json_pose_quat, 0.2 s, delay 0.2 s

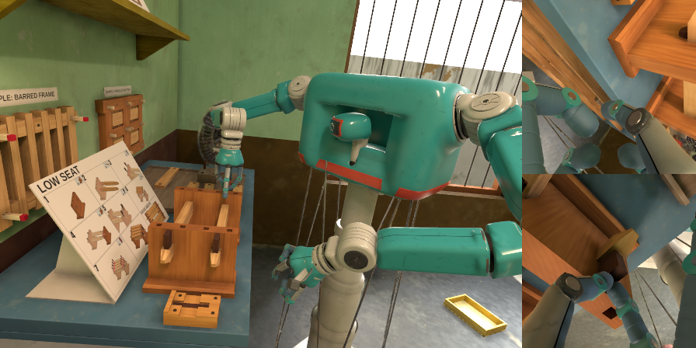R 342 -268 165, 2 2 -100, -77 63 -1, 0, tips 0 -5 123, 85 0 117, 0 7 123, -78 0 121. L 432 69 80, 20 -71 -68, 81 -27 52, 6, tips 0 0 123, 19 0 91, 0 -19 91, -19 0 91. Base. Camera 866 456 505, -64 -70 -31, -76 65 10
{"right": {"position": [0.342, -0.268, 0.165], "rotation": [0.015, -0.427, 0.904, 0.004], "gripper": 0.000, "thumb": [0.000, -0.005, 0.123], "index": [0.085, 0.000, 0.117], "middle": [0.000, 0.007, 0.123], "ring": [-0.078, 0.000, 0.121]}, "left": {"position": [0.432, 0.069, 0.080], "rotation": [0.388, 0.790, 0.465, -0.100], "gripper": 0.006, "thumb": [0.000, 0.000, 0.123], "index": [0.019, 0.000, 0.091], "middle": [0.000, -0.019, 0.091], "ring": [-0.019, 0.000, 0.091]}, "base": [0.000, 0.000, 0.000]}

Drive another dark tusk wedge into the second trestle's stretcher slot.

{"right": {"position": [0.340, -0.268, 0.188], "rotation": [0.011, -0.427, 0.904, 0.006], "gripper": 0.017, "thumb": [0.000, -0.016, 0.123], "index": [0.096, 0.000, 0.109], "middle": [0.000, 0.015, 0.123], "ring": [-0.096, 0.000, 0.109]}, "left": {"position": [0.432, 0.069, 0.079], "index": [0.019, 0.000, 0.092], "middle": [0.000, -0.020, 0.091], "ring": [-0.019, 0.000, 0.092]}}
